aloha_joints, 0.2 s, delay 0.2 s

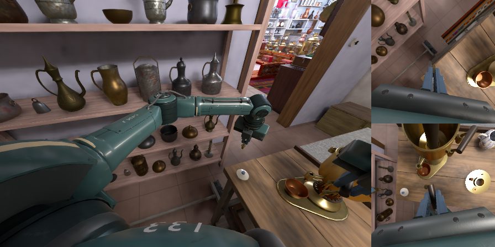R joints 103 55 -91 123 87 -95 -87, 415 -221 253, 23 -11 -97, -43 -90 0, 14. L joints 83 10 -86 71 71 -80 -127, 574 2 148, 25 -5 -97, -16 -99 1, 5. Torso joints 401. Base. Head 30 38. Camera 106 43 551, 68 39 -62, 49 -87 0
[1.455, 0.178, -1.509, 1.242, 1.246, -1.405, -2.221, 0.04, 1.793, 0.958, -1.581, 2.155, 1.511, -1.659, -1.517, 0.13, 0.401, 0.000, 0.000, 0.000, 0.517, 0.664]

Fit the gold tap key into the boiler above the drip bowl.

[1.456, 0.178, -1.509, 1.246, 1.245, -1.406, -2.217, 0.00, 1.794, 0.961, -1.580, 2.159, 1.512, -1.659, -1.516, 0.00, 0.401, 0.073, 0.042, 0.000, 0.517, 0.664]
